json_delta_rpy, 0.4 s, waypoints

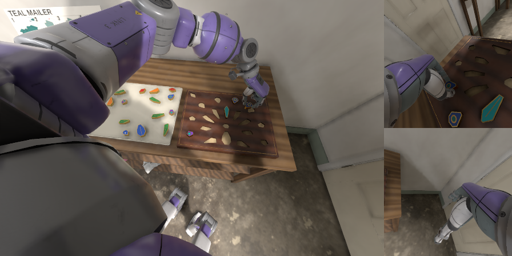R 402 -360 341, 0 0 -100, 99 -17 0, 96, tips 15 -12 123, 21 106 124, 4 106 125, -13 107 122. L 575 55 70, -1 0 -100, -17 99 0, 11, tips 15 -29 124, 15 -65 125, 7 -45 63, -10 -43 56. Base. Head 37 62. Camera 137 39 518, 38 29 -88, 61 -79 0

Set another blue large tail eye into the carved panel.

{"right": {"position": {"x": -0.1, "y": 0.2, "z": 0.3}}, "left": {"position": {"x": 15.0, "y": -19.8, "z": -13.2}, "rotation": {"roll": -0.1, "pitch": -0.7, "yaw": 1.6}, "grip": 0.00, "thumb": {"thumb_x": 1.4, "thumb_y": -16.6, "thumb_z": -5.0}, "index": {"index_x": 2.4, "index_y": 16.9, "index_z": -5.1}, "middle": {"middle_x": 0.0, "middle_y": 0.0, "middle_z": -0.1}, "ring": {"ring_x": 0.0, "ring_y": 0.3, "ring_z": -0.1}}, "head": {"pan": -0.1, "tilt": -0.1}}
